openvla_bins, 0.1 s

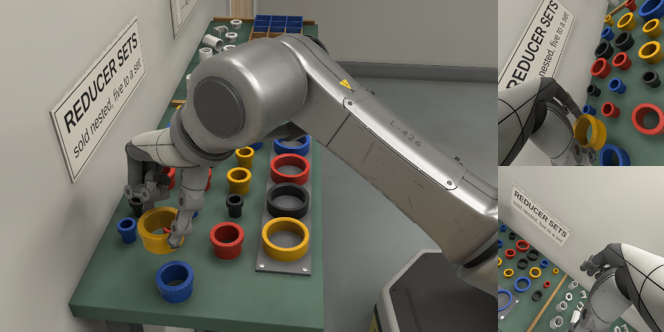R 89 -354 716, 1 79 61, -100 0 2, 104, tips 9 -10 133, 25 112 135, 7 113 135, -11 113 131. L -104 64 545, -22 87 44, 63 48 -62, 32, tips 13 -17 134, 16 -83 135, 7 -47 70, -11 -45 62. Camera 469, 0 -79 -61

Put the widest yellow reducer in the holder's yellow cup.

128 128 128 128 128 128 255 128 128 128 128 128 128 128 128 128 128 128 128 146 126 131 128 128 128 41 128 128 128 128 128 128 128 128 128 128 128 128
